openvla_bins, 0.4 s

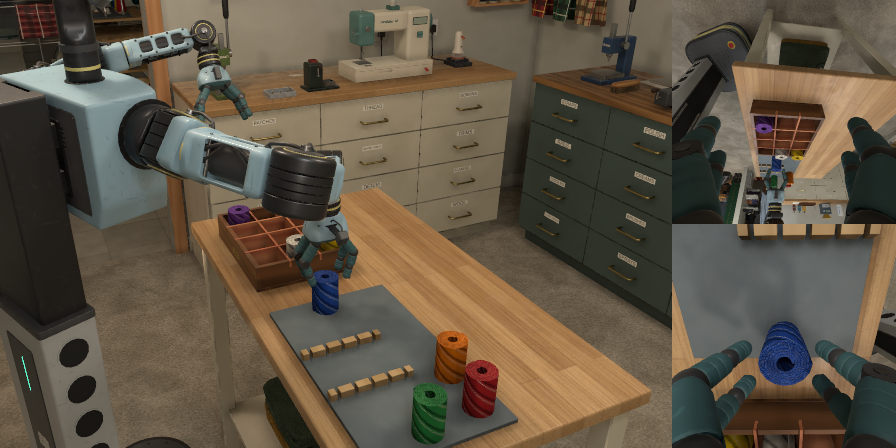R -21 95 1302, 0 90 44, -91 19 -38, 57, tips 19 -37 131, 19 36 131, -19 36 131, -19 -36 131. L -298 -281 1726, 25 97 1, 86 -22 45, 112, tips 19 66 131, 19 -66 131, -19 -66 131, -19 66 131. Base. Camera 748, 0 -90 -44

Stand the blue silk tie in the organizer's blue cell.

128 134 131 128 126 128 131 128 128 128 128 128 128 128 128 128 128 128 128 128 128 128 128 128 128 255 128 128 128 128 128 128 128 128 128 128 128 128 128 128 128
